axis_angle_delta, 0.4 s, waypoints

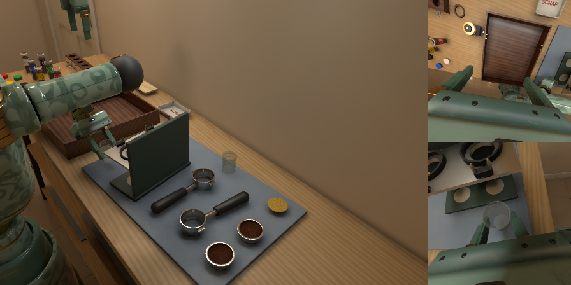R 358 -120 70, 14 -68 -72, -98 -20 -1, 44. L 466 235 337, -1 1 -100, 0 -100 -1, 110. Base. Camera 45 -960 694, 55 61 -56, 76 -65 4

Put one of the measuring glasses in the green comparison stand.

right position: 1.3 -4.2 -0.6; rotation: -0.05 0.06 -1.00 0.5; gripper: 3.3
left position: 0.0 0.0 0.0
base: 0.0 0.0 0.0
